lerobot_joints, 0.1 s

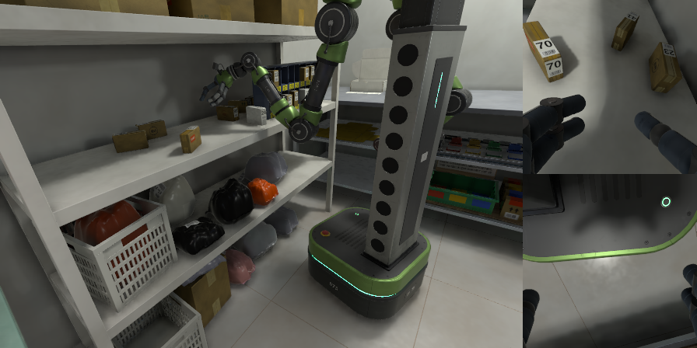R joints -5 -45 100 3 -95 4, 32 -219 446, 0 0 -100, 100 0 0, 126, tips 0 -75 146, 12 74 147, -12 74 147. L joints 23 11 133 -23 -79 137, 463 541 957, -1 79 -61, 98 12 14, 44, tips 0 31 145, 12 -30 147, -12 -30 147. Torso joints 448. Base. Camera -560 1020 1114, 74 -53 -41, -60 -80 -6
{"right_j1.pos": -5.1, "right_j2.pos": -44.5, "right_j3.pos": 99.5, "right_j4.pos": 3.3, "right_j5.pos": -94.9, "right_j6.pos": 4.2, "right_grip.pos": 100, "right_thumb_x.pos": 0.0, "right_thumb_y.pos": -74.9, "right_thumb_z.pos": 145.6, "right_index_x.pos": 11.5, "right_index_y.pos": 73.6, "right_index_z.pos": 146.7, "right_middle_x.pos": -11.5, "right_middle_y.pos": 73.6, "right_middle_z.pos": 146.7, "left_j1.pos": 23.0, "left_j2.pos": 11.4, "left_j3.pos": 132.6, "left_j4.pos": -23.4, "left_j5.pos": -79.2, "left_j6.pos": 137.2, "left_grip.pos": 35, "left_thumb_x.pos": 0.0, "left_thumb_y.pos": 31.3, "left_thumb_z.pos": 145.2, "left_index_x.pos": 11.5, "left_index_y.pos": -30.3, "left_index_z.pos": 146.5, "left_middle_x.pos": -11.5, "left_middle_y.pos": -30.3, "left_middle_z.pos": 146.8, "t1.pos": 447.7, "forward.pos": 0.0, "left.pos": 0.0, "turn_left.pos": 0.0}

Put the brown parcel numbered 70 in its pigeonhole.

{"right_j1.pos": -5.1, "right_j2.pos": -44.5, "right_j3.pos": 99.5, "right_j4.pos": 3.4, "right_j5.pos": -94.9, "right_j6.pos": 4.3, "right_grip.pos": 100, "right_thumb_x.pos": 0.0, "right_thumb_y.pos": -74.8, "right_thumb_z.pos": 145.6, "right_index_x.pos": 11.5, "right_index_y.pos": 73.6, "right_index_z.pos": 146.8, "right_middle_x.pos": -11.5, "right_middle_y.pos": 73.6, "right_middle_z.pos": 146.8, "left_j1.pos": 25.3, "left_j2.pos": 12.5, "left_j3.pos": 123.6, "left_j4.pos": -42.3, "left_j5.pos": -78.3, "left_j6.pos": 142.4, "left_grip.pos": 35, "left_thumb_x.pos": 0.0, "left_thumb_y.pos": 31.3, "left_thumb_z.pos": 145.2, "left_index_x.pos": 11.5, "left_index_y.pos": -30.9, "left_index_z.pos": 146.5, "left_middle_x.pos": -11.5, "left_middle_y.pos": -30.6, "left_middle_z.pos": 146.8, "t1.pos": 447.7, "forward.pos": 0.0, "left.pos": 0.1, "turn_left.pos": 0.0}
